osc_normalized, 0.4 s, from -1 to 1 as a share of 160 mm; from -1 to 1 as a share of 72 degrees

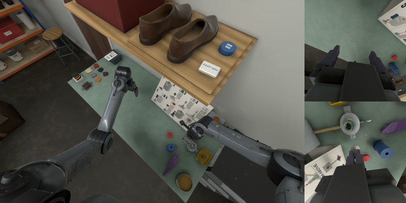R 428 -148 89, 0 0 -100, -94 34 0, 9. L 553 325 208, 0 0 -100, 0 -100 0, 94. Base. Camera 217 23 935, 40 16 -90, 37 -93 0

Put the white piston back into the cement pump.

[-0.097, -0.365, 0.223, 0.000, 0.000, 0.000, 1.00, 0.000, 0.000, 0.000, 0.000, 0.000, 0.000, -1.00, 0.000, 0.000, 0.000]
